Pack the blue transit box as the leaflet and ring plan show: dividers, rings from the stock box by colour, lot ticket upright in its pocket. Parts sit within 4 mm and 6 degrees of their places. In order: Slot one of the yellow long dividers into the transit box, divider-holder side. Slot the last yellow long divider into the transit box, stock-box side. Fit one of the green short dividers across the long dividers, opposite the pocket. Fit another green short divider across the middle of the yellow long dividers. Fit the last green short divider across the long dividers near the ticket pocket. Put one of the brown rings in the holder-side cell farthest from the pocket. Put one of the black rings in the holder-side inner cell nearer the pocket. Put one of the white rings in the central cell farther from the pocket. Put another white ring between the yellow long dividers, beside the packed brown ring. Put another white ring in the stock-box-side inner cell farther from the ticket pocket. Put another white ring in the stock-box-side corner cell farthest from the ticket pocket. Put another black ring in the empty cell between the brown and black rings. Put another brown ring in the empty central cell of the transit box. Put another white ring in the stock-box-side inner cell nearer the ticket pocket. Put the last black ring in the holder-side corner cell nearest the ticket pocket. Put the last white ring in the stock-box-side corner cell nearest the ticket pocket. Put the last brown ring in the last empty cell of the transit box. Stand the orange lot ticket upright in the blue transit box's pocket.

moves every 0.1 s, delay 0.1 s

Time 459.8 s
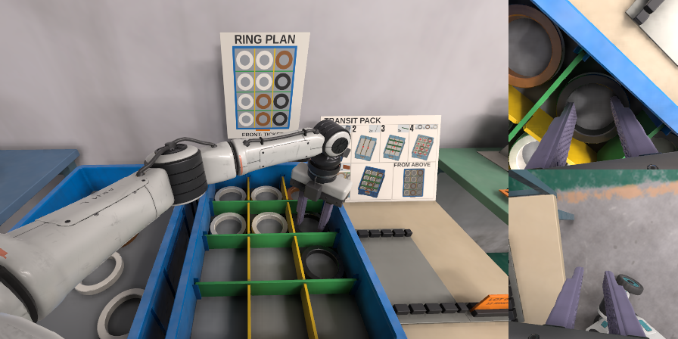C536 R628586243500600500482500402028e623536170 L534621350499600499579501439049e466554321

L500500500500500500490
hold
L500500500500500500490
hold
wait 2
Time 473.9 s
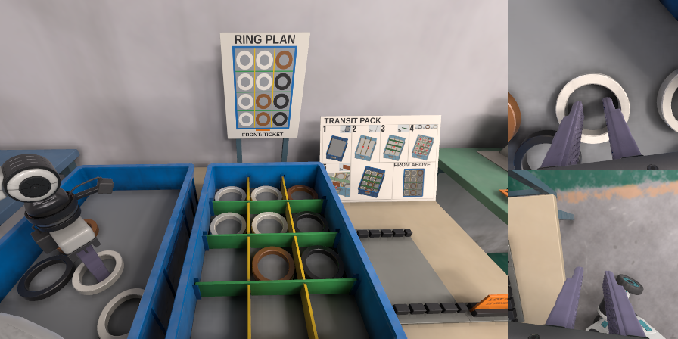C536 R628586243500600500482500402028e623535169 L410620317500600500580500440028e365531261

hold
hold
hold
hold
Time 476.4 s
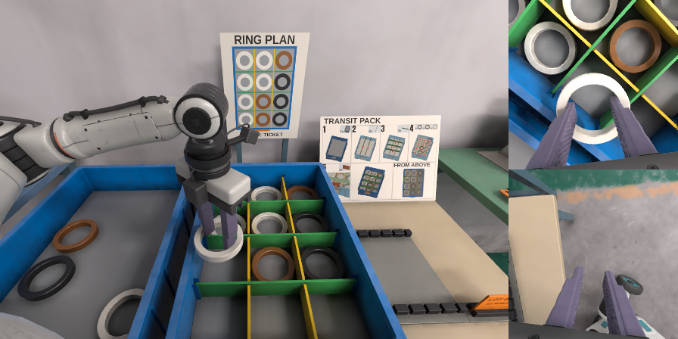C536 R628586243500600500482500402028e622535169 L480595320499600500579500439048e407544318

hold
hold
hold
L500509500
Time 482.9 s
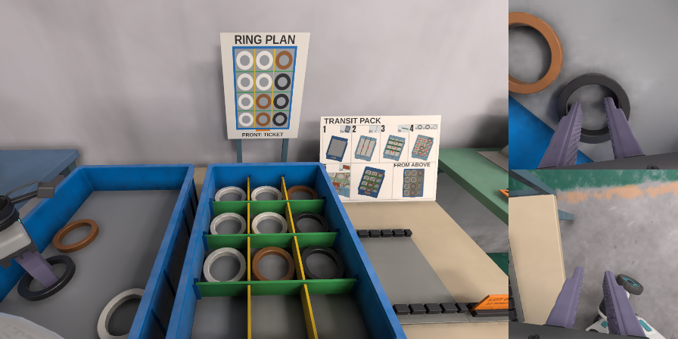C536 R628586243500600500482500402028e623535169 L384621314500600500579500439042e365531245

hold
L500498500
L502490500e500503497
L506481500
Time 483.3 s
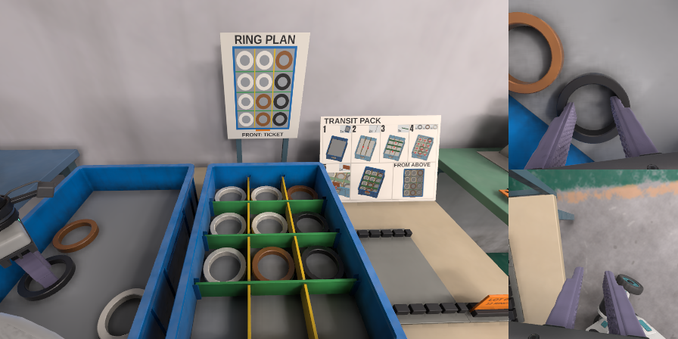C536 R628586243500600500482500402028e623535169 L384620314500600500579500439049e365531245

L519479500
L533480499
L542480499
L546480499e500504521
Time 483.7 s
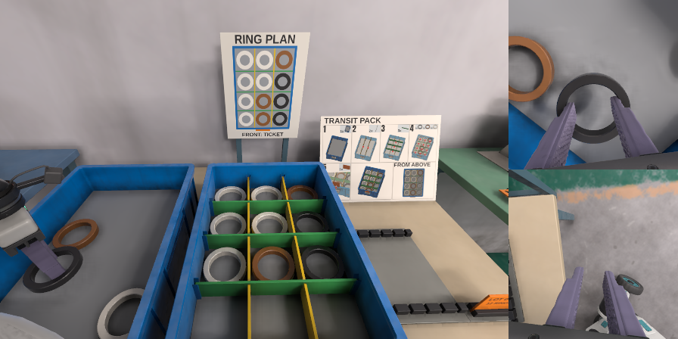C536 R628586243500600500482500402028e623535170 L392612314500600500579500439049e365531245

L548480499e500508526
L549480499
L549480499
L549480499
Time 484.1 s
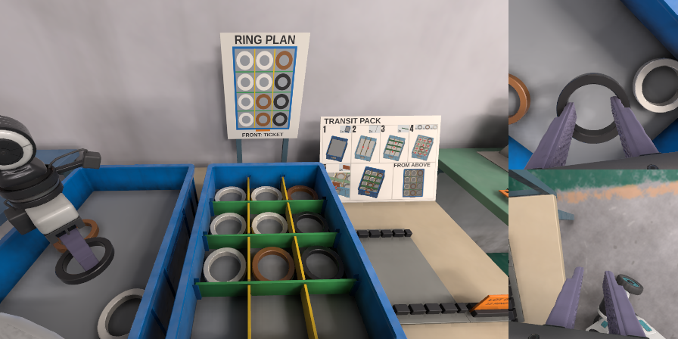C536 R628586243500600500482500402028e623535169 L413603314499600500579501439049e365533256

L549481499
L549482499
L548487498
L547492498
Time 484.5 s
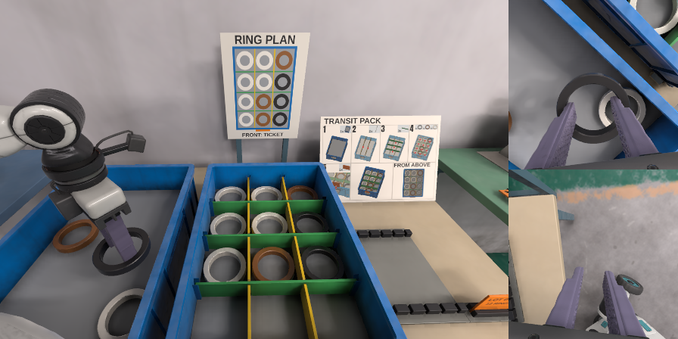C536 R628586243500600500482500402028e623535169 L437594313499600500579501439049e369536277

L548496495
L551498492
L552500489
L552500489e547504544
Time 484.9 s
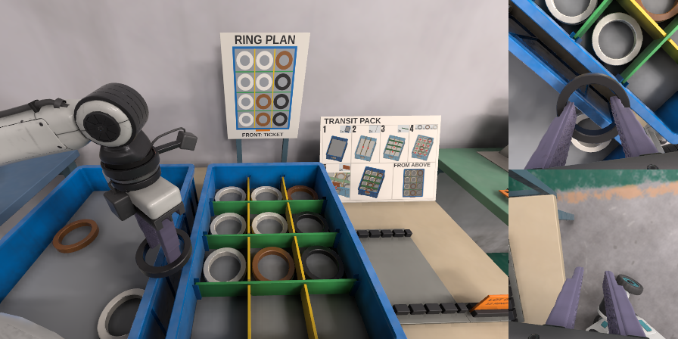C536 R628586243500600500482500402028e623535169 L458592311499600500579501439049e383540300

L551500489
L551499488
L551500487
L551500488
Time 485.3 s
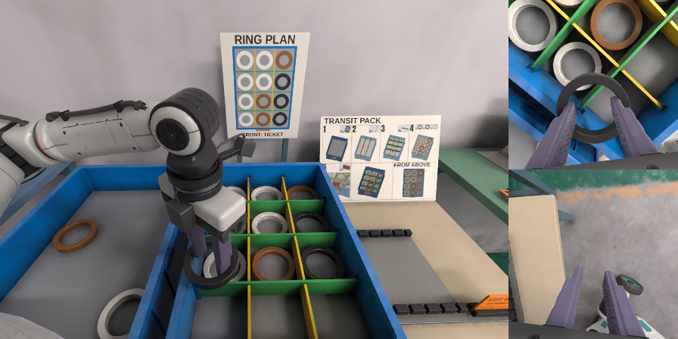C536 R628586243501600500482500402028e623535169 L481592306499600500579501439049e406542318

L551500488e554491517
L551500488e552485511
L551499488e554489506
L551501488
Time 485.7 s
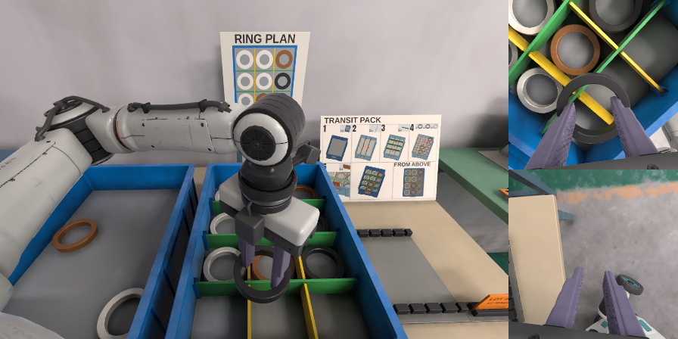C536 R628586243500600500482500402028e623535170 L500592301499600500579501439049e432538326

L550507488
L548514489
L544521490
L539526491
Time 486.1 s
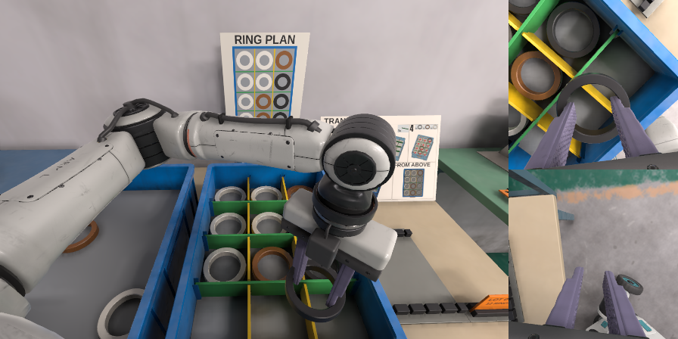C536 R628586243500600500482500402028e623535169 L522596296499600500579501439049e455539325

L529523494
L520517496
L510509498
hold
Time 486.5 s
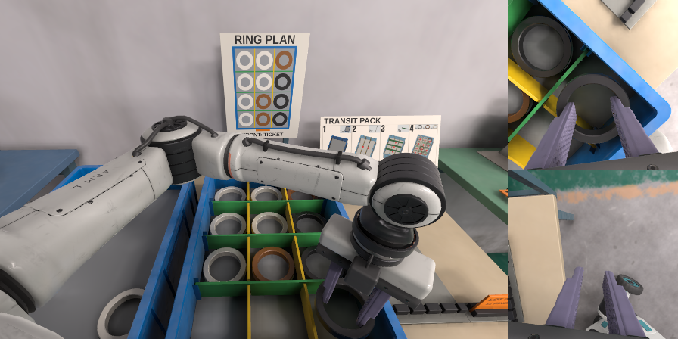C536 R628586243500600500482500402028e623535169 L536606293499600500579501439049e467544322

hold
hold
L500508501
L500517501
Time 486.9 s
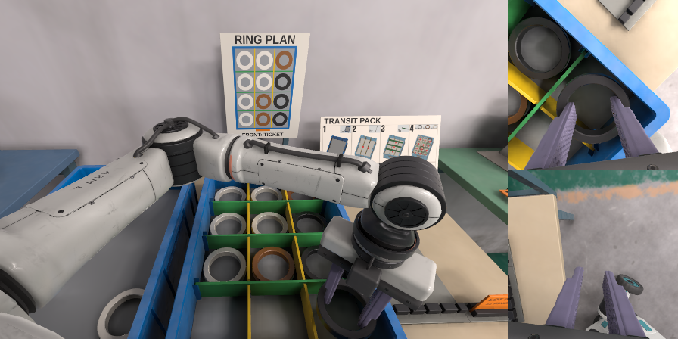C536 R628586243500600500482500402028e623535169 L536606293500600500579500439049e468544322

L499525501501500499500
L499528501e497510500
L499524500
L500517500
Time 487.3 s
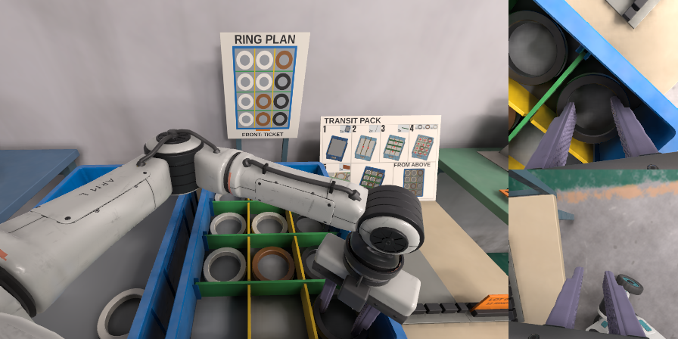C536 R628586243500600500482500402028e623535169 L536617293501600501579500439049e467549322

L500509500
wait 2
L500500500500500500490
L500500500500500500490
L500500500500500500490
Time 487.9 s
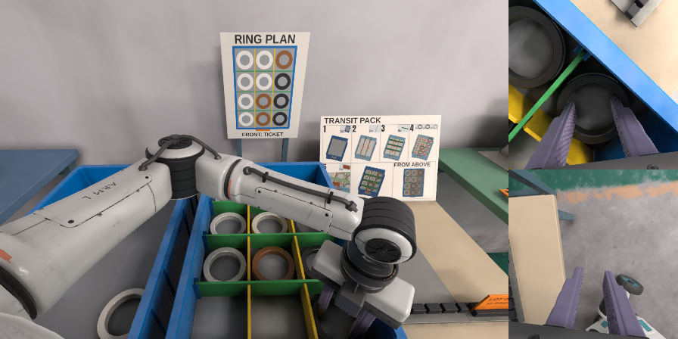C536 R628586243500600500482500402028e623535170 L536620293501600501579500439049e466551322

L500500500500500500489
hold
hold
hold
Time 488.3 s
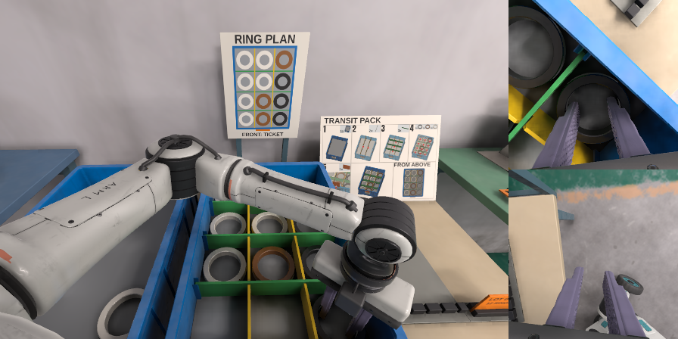C536 R628586243500600500482500402028e623535170 L536620293501600501579500439029e467551322

hold
L500494500
L500483500
L498473500
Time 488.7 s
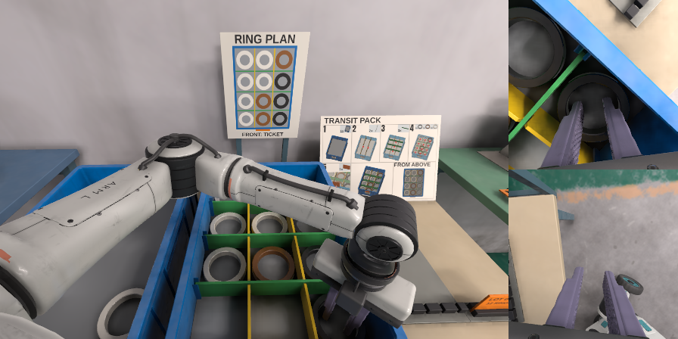C536 R628586243500600500482500402028e623535169 L536619293501600501579500439028e467550322

L495468500500499500500
L485468501499497501500
L472471503498496501500
L462476504498494501500
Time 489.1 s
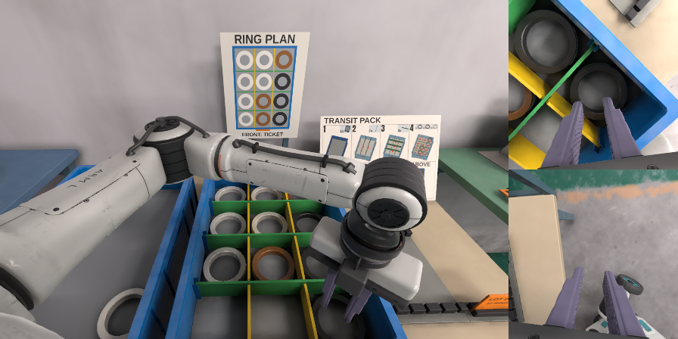C536 R628586243500600500482500402028e622535170 L531605293500600500581500441028e464544323

L456479504497493502500
L452482504497493503500e457491506
L451486505497493503500e453491504
L450490505497492502500
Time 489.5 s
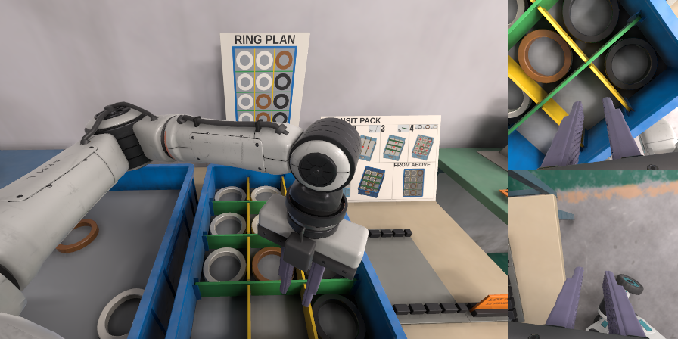C536 R628586243500600500482500402028e623535169 L512596295499600496586499450028e447541326

L449494505497492502500
L449498504497492503500
L449500504496493503500
L448501505496493502500
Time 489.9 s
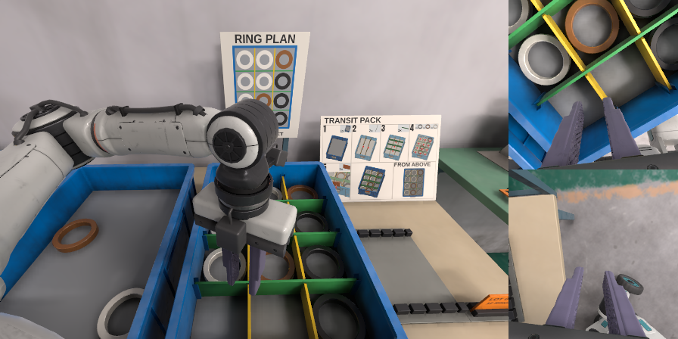C536 R628586243500600500482500402028e623535170 L493593297498600493591499459028e424539325

L448501505497492502500
L448501504497492502500
L449500503496492502500
L449500501496492502500
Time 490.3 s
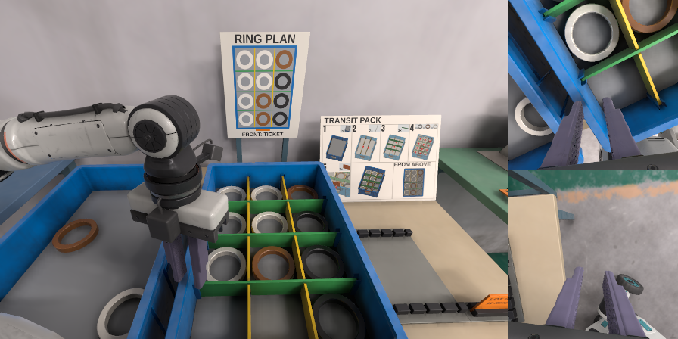C536 R628586243500600500482500402028e623535169 L470594299497599488595499470028e398540313

L449501500497493502500
L451501497497493501500
L455500493497494501500
L464504491498495501500
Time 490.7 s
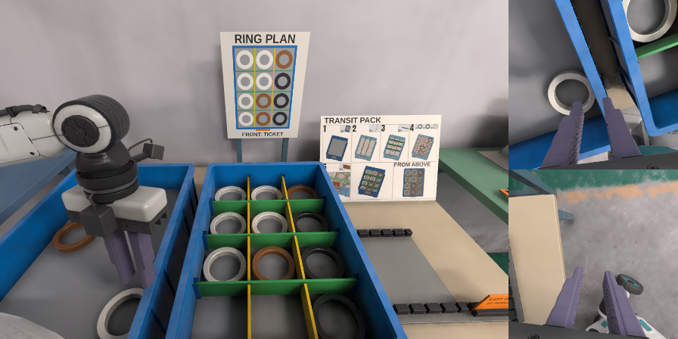C536 R628586243500600500482500402028e623535169 L445594298498598481598498483028e377539292

L476513492499497502500
L486525495499498501500
L494537499
L499539500
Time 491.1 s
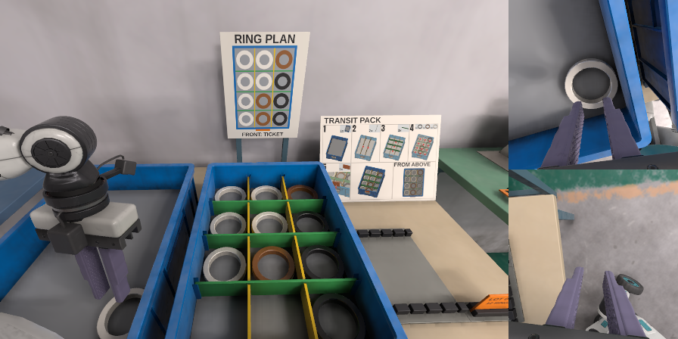C536 R628586243500600500482500402028e623535170 L436602295498598479599499487028e369536277

L501530500
L500518500
L500507500
hold
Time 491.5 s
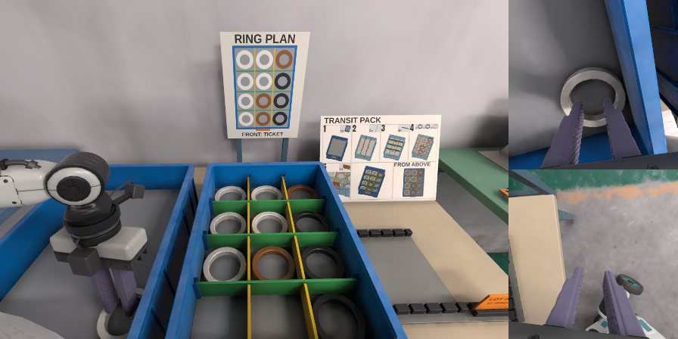C536 R628586243500600500482500402028e623535170 L436613295498598479599499487028e370536278

hold
L500507500501500501500
L500515500
L501516500
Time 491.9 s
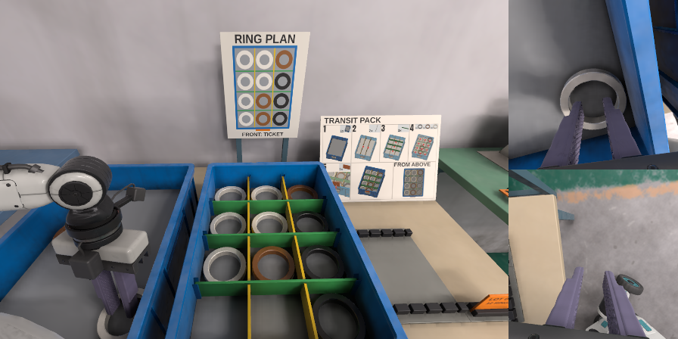C536 R628586243500600500482500402028e623535170 L436616295497598480599500487028e370536279

L500513500
L500508500
hold
hold
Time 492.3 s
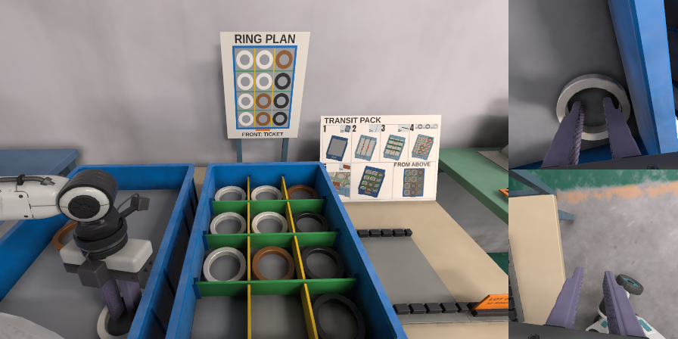C536 R628586243500600500482500402028e623535170 L436620295497598480599500487028e371537280

hold
L500500500500500500523
hold
hold
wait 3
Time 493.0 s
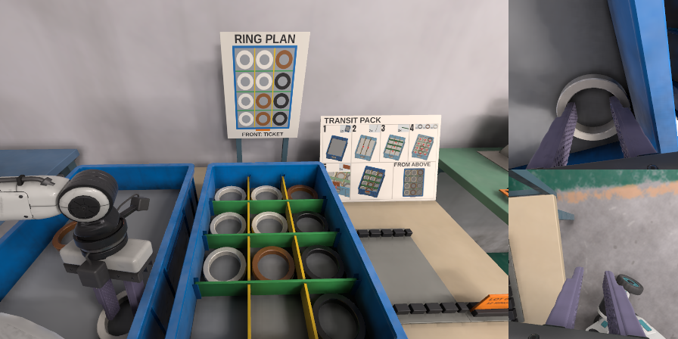C536 R628586243500600500482500402028e623535170 L436620295497598480599500487047e371537280

L500493500
L500482500
L500469500
L500457500
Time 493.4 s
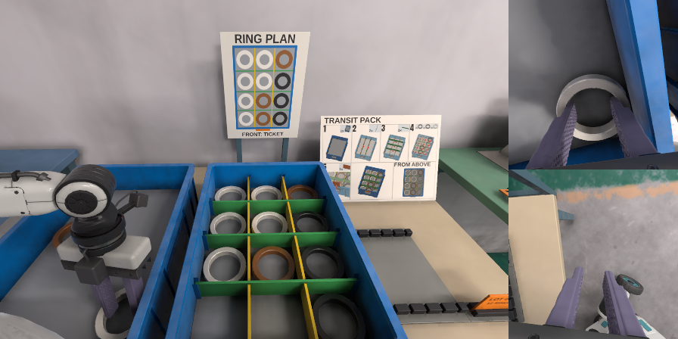C536 R628586243500600500482500402028e623535169 L436618295497598480599500487048e370536279

L501453500e499502499
L501455500e501505503
L507465499
L517480497
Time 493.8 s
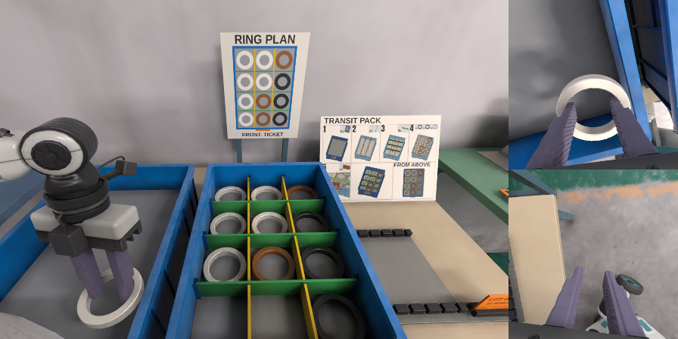C536 R628586243500600500482500402028e623535170 L436598295498598481599500487048e370537278

L531493497
L543499497
L550502496
L553503495500500500500e549504554
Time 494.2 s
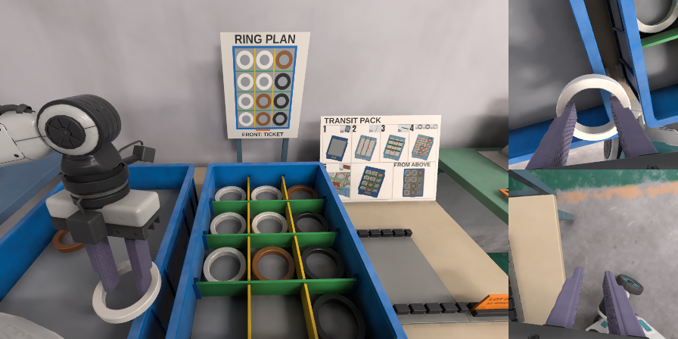C536 R628586243500600500482500402028e623535170 L446592294497598480599500487048e378539294

L553504495e552503547
L551505496e551502538
L544505496e545504528
L533504497
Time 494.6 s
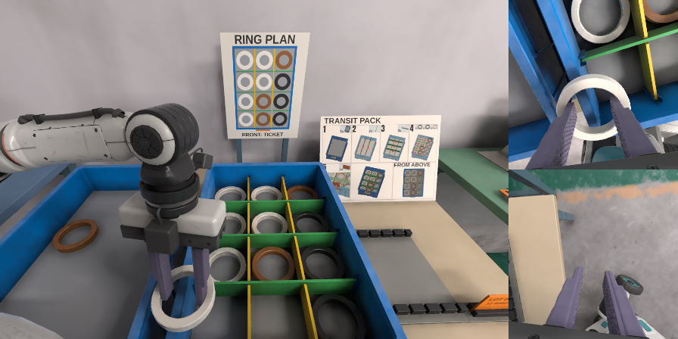C536 R628586243500600500482500402028e623535169 L472595292496598480599502487048e401541315

L520503499
L508501500
hold
hold
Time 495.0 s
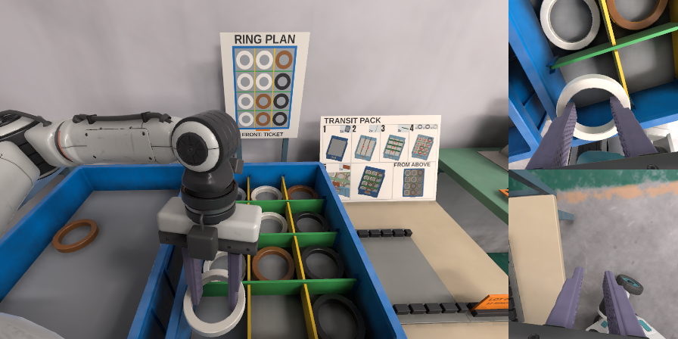C536 R628586243500600500482500402028e623535169 L481596291496598480599501487048e411542320

hold
L500509501
L500519501
L500528500
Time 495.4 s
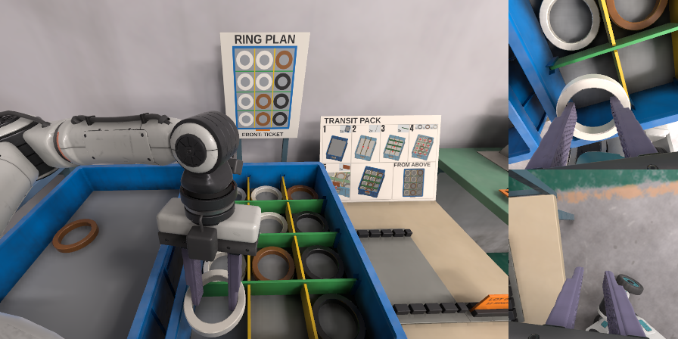C536 R628586243500600500482500402028e623535170 L481597291497598480599501487048e411542320

L500534500
L499536501500500499500
L500534501
L500527500
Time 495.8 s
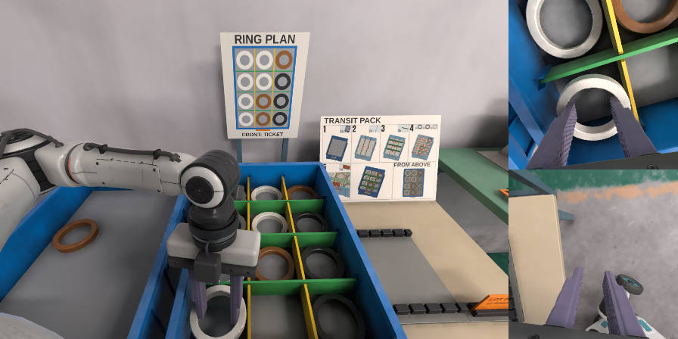C536 R628586243500600500482500402028e623535169 L481612291497598480599500487048e409549319

L500519500
L500510500
hold
L500500500
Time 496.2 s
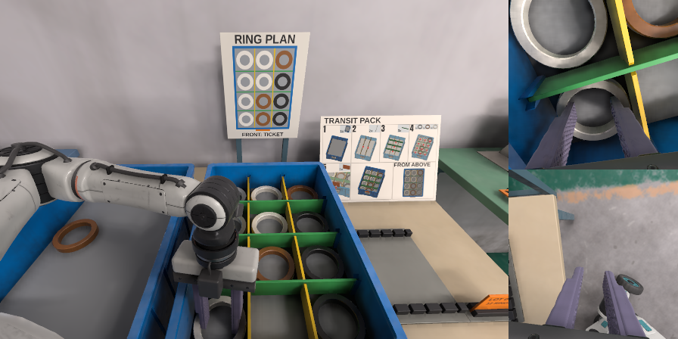C536 R628586243500600500482500402028e623535169 L481621291497598480599500487048e409553318

hold
L500500500500500500490
L500500500500500500490
L500500500500500500490
hold
L500500500500500500490
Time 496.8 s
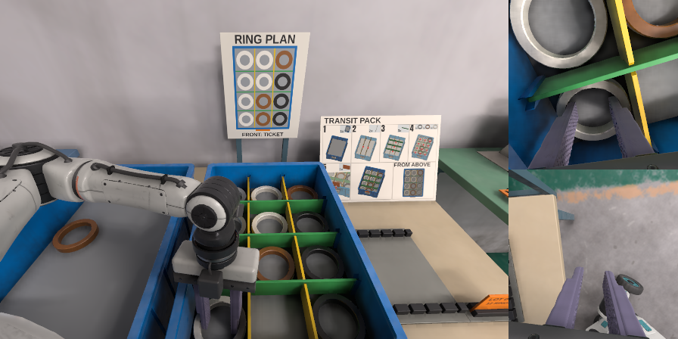C536 R628586243500600500482500402028e623535170 L481621291497598480599500487038e409553318

L500500500500500500490
hold
hold
L500498500
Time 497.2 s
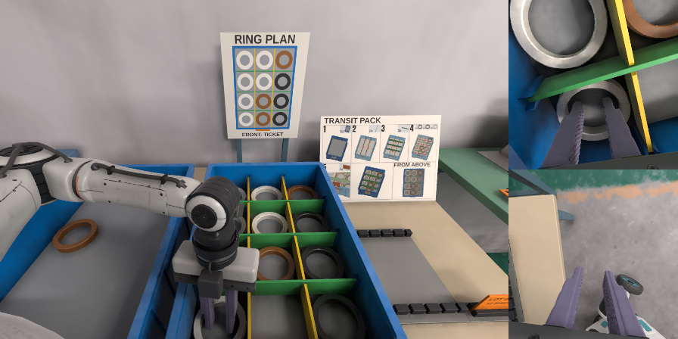C536 R628586243500600500482500402028e623535170 L481621291497598480599500487028e409553318

L500488500
L500476500
L499462500e500481503
L497453502
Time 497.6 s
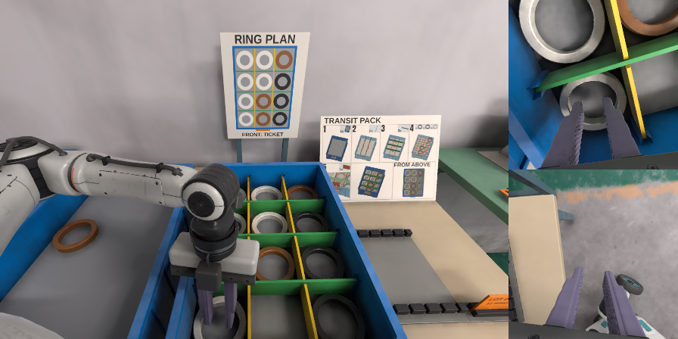C536 R628586243500600500482500402028e623535170 L481613291497598480599500487028e409551318

L488454506501500500500
L477461511501500500500
L465474518502500500500
L457486522502500500500
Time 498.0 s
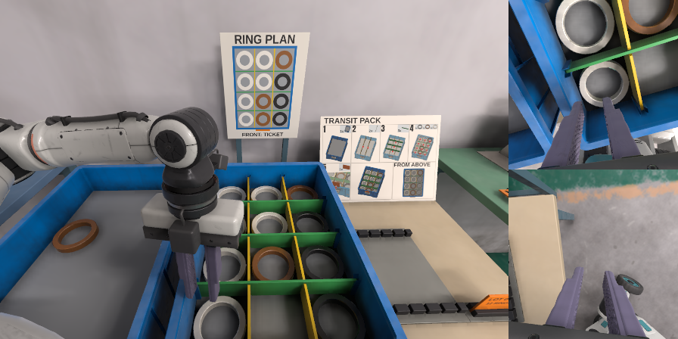C536 R628586243500600500482500402028e623535170 L474595295498598482599499487028e404542317

L453494524502500500500
L453498524502500500500
L453501524503500500500
L453502525503500501500
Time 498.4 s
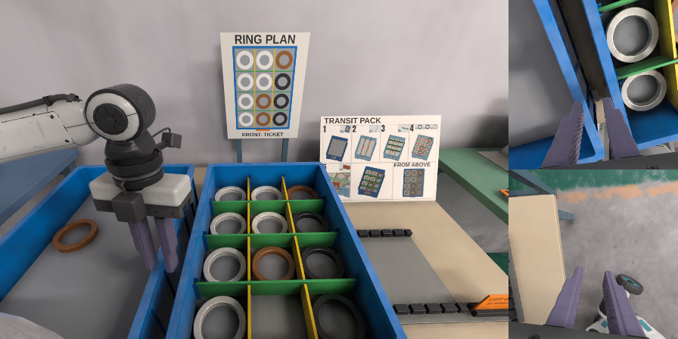C536 R628586243500600500482500402028e623535169 L454592305500599485599499487028e384539301

L453503524503500501500
L453505524503500501500
L453507524503500500500
L454510524503500500500e486497470
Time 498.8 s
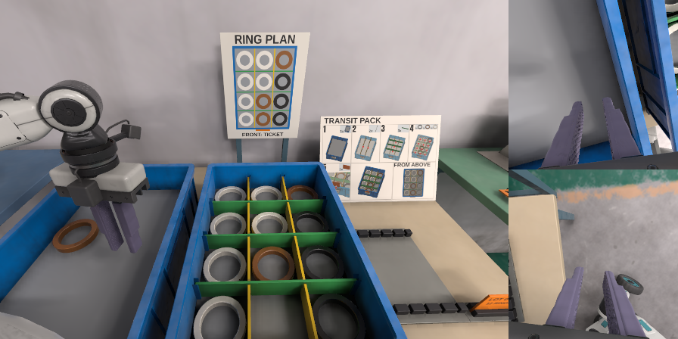C536 R628586243500600500482500402028e623535169 L433594316500599489599499487028e372537284

L455513524503500501500e490500476
L456516524504500501500
L456518523
L456518523503500500500
